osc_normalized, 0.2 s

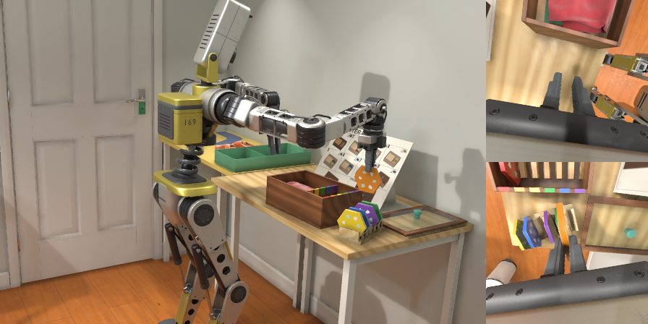R 413 -487 216, 0 -1 -100, 95 30 0, 9. L 339 -38 182, 0 -26 -97, -100 -6 1, 18. Base. Camera -922 -1793 686, 52 82 -25, 85 -53 4

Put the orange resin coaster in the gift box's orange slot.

[-0.210, 0.246, 0.003, 0.000, -0.001, -0.128, 0.99, 0.000, 0.000, 0.000, 0.000, 0.000, 0.000, 0.67, 0.000, 0.000, 0.000]
